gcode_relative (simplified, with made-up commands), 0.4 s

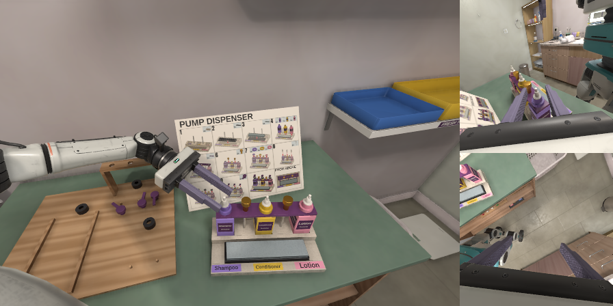R 297 -412 387, 0 0 -100, 0 -100 0, 128. L 435 200 171, -4 -94 -33, -100 4 0, 48. Base. Head 26 38. Camera 148 38 576, 71 34 -62, 44 -90 0

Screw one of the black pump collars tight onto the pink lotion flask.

T2 G91 G1 X-8.4 Y42.9 Z12.4 A4.6 B5.9 C3.1 S48.4
